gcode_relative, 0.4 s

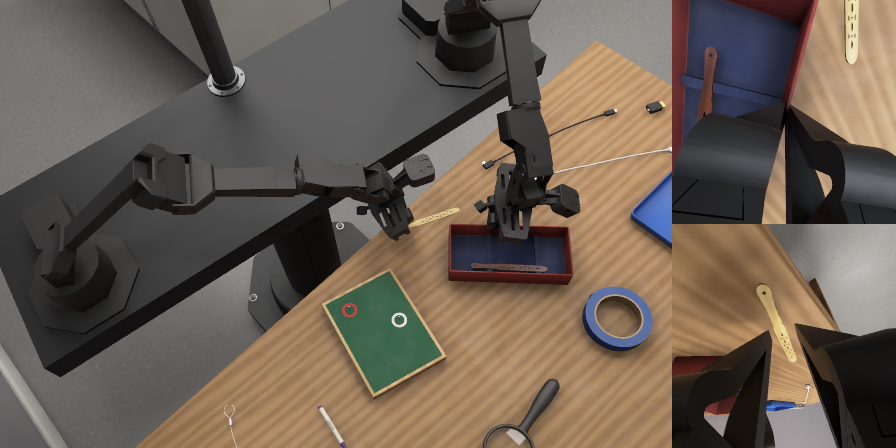R 318 120 34, 14 43 -89, -96 27 -2, 21. L 435 234 45, -14 -17 -98, -78 62 0, 2. Camera 807 -236 1147, -44 18 -88, 55 83 -10

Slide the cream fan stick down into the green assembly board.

T1 G91 G1 X0.1 Y0.2 Z-4.4
T2 G91 G1 X0.0 Y0.0 Z0.0 A0.0 B0.0 C0.0 S0.0
